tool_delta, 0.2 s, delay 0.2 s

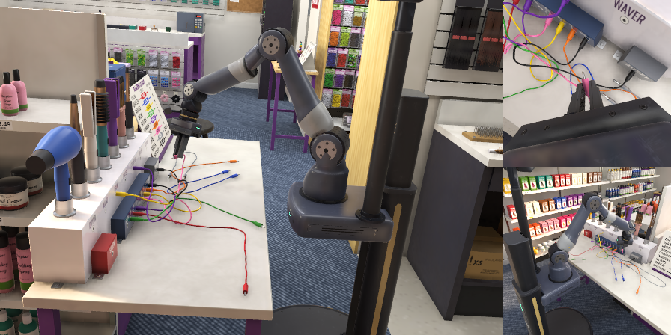R -220 536 1538, -21 94 -27, -77 1 63, 11. Base. Camera 661, 2 35 94, 100 -7 0

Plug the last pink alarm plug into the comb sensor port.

R474568484474501568489
